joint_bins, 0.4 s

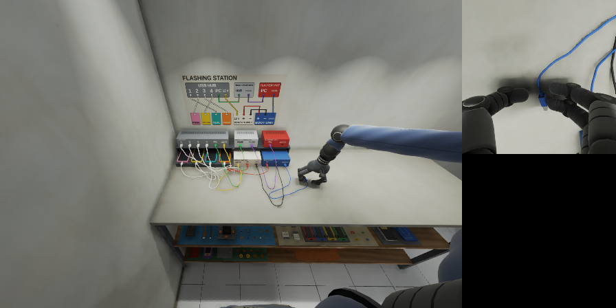R joints 92 71 -114 98 -62 2 51, 678 -580 14, 6 12 -99, 43 90 13, 33, tips 0 -29 158, 15 26 160, -15 26 160. Torso joints 755. Base. Camera 140 -22 760, 76 -11 -65, -15 -99 -1

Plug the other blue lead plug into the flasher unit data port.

128 128 128 128 128 128 128 54 128 128 128 128 128 128 128 128 128 128 128 128 128
